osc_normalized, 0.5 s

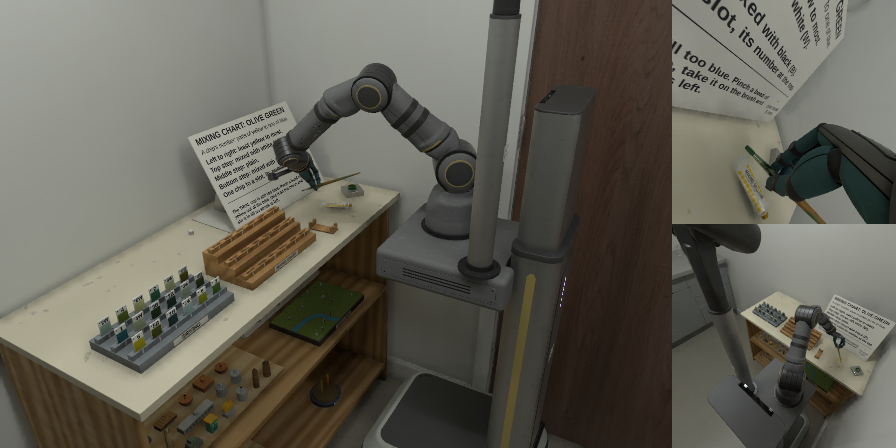R 504 -64 893, -22 -32 -92, 46 -87 20, 4, tips 13 31 105, 18 47 106, 4 48 105. Base. Camera -331 1160 1535, 47 -75 -46, -86 -52 -3

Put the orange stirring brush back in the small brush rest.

[0.020, 0.266, -0.072, 0.264, -0.282, -0.404, 1.00, 0.000, 0.000, 0.000, 0.000, 0.000, 0.000, 0.000, 0.000, 0.000, 0.000, 0.000, 0.000]
